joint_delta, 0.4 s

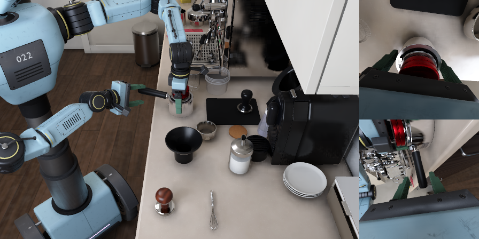R joints 59 -5 -94 96 -143 25 -74, 252 310 988, -2 93 -36, 15 -36 -92, 51. L joints 107 81 -122 114 87 -74 71, 356 419 955, 1 -1 -100, 62 -79 1, 106. Torso joints 336. Camera 1063 -236 1721, -55 50 -67, 68 73 -2

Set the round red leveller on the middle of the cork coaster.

R480481495469485486492500 L506505505509495492505500
